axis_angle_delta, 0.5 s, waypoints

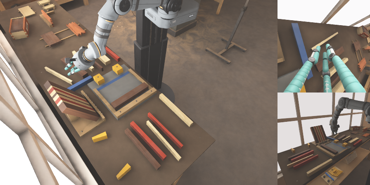R 41 -666 101, -53 -50 -69, -49 -48 73, 26. Base. Camera 916 -710 863, -54 32 -78, 51 86 0

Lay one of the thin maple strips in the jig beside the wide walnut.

position: -8.3 -6.5 -1.7; rotation: -0.06 0.00 -1.00 15.5
base: 0.0 0.0 0.0
